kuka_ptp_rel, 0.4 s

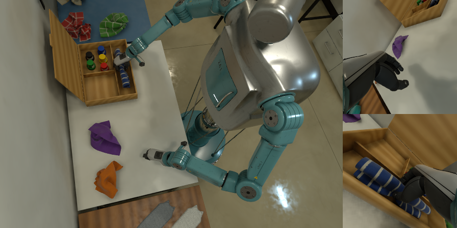R joints 26 41 -53 68 23 -30 44, 484 -355 36, 0 0 -100, 100 -6 0, 10, tips 14 31 124, 21 55 125, 5 56 126. L joints 16 40 -46 98 28 -44 16, 413 194 93, 0 0 -100, -87 49 0, 30, tips 15 -24 124, 21 -70 125, 4 -70 125. Torso joints 452. Base. Camera 531 404 1275, -20 -33 -92, -96 23 12

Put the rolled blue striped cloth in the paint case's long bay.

R: PTP_REL {A1 0.41, A2 -1.44, A3 -0.39, A4 -3.13, A5 0.17, A6 1.78, A7 -0.78}
R: GRIP(0.0)
L: PTP_REL {A1 0.09, A2 -0.07, A3 -0.04, A4 -0.12, A5 0.05, A6 -0.03, A7 -0.05}
